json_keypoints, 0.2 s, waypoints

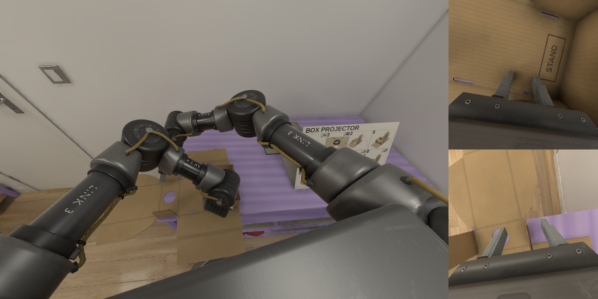R 542 157 91, 6 43 -90, 99 -13 1, 70. L 374 -56 18, 38 -4 -93, -12 -99 0, 40. Base. Head -15 50. Camera 123 -19 672, 62 -17 -76, -26 -97 0
{"right": {"points": [534.5, 104.8, 198.4, 497.0, 162.5, 90.2, 586.7, 151.1, 90.8]}, "left": {"points": [328.8, -50.8, 128.7, 370.4, -86.1, 17.6, 377.3, -26.2, 17.5]}, "base": [0.0, 0.0, 0.000], "head": [-0.261, 0.871]}

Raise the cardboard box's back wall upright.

{"right": {"points": [535.9, 104.4, 197.6, 515.8, 159.9, 89.6, 570.0, 153.1, 89.8]}, "left": {"points": [329.5, -51.0, 121.0, 370.5, -86.2, 9.7, 377.5, -26.1, 9.7]}}
